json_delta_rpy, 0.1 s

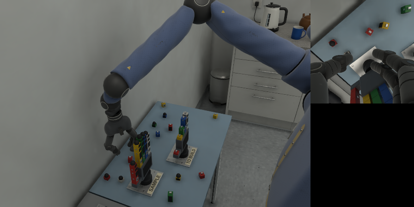R 765 129 150, -3 -10 -99, -55 -83 10, 39, tips 0 -32 176, 15 30 178, -15 30 178. Base. Camera 176 768 941, 45 -70 -55, -85 -52 -4

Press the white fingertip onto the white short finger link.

{"arm": {"position": {"x": -2.0, "y": 16.8, "z": -20.0}, "rotation": {"roll": -0.1, "pitch": 0.2, "yaw": 3.2}}}
